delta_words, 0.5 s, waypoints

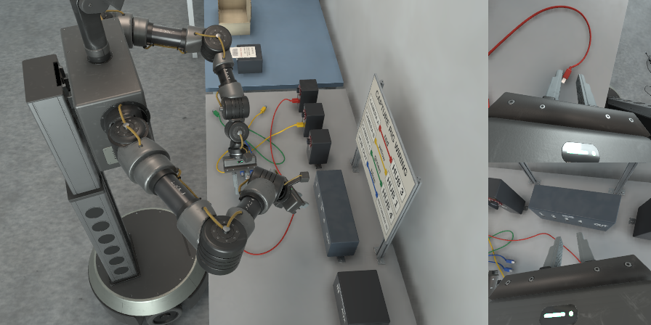R 181 1162 789, 55 78 30, 47 0 -88, 28. L -1 1282 912, 9 80 -60, -99 0 -15, 28. Base. Camera 2139, 0 78 63, 100 0 0

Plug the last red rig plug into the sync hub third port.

R right 0 L right 6 down 47 near 9 cw 18
